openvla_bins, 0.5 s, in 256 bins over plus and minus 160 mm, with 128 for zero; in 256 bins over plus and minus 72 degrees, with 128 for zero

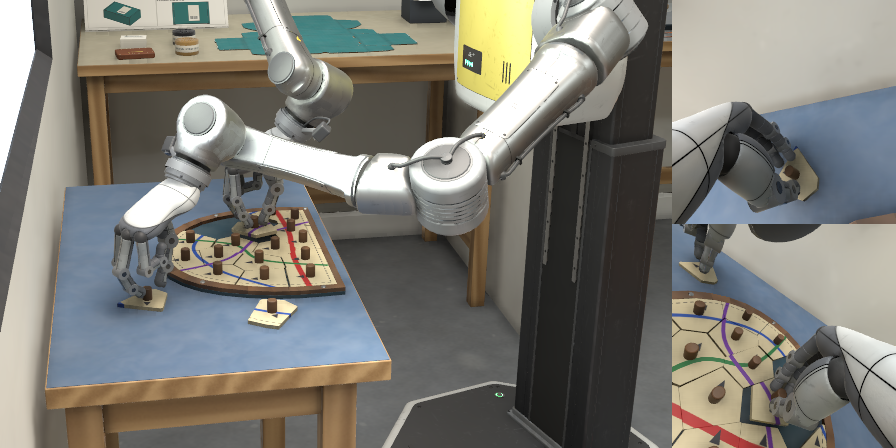R -130 -11 1781, -1 93 37, -100 1 -6, 6, tips 16 37 134, 26 60 135, 7 60 135, -11 45 64. L -263 80 1564, -1 93 36, 70 -25 67, 23, tips 15 -31 134, 26 -69 136, 7 -70 135, -10 -44 71. Base. Camera 679, 1 -93 -36

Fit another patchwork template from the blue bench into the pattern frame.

132 135 126 128 127 128 0 128 128 128 128 128 128 128 128 128 128 128 128 128 133 130 128 128 128 25 128 124 128 127 134 128 128 133 128 128 128 128 128 128 128
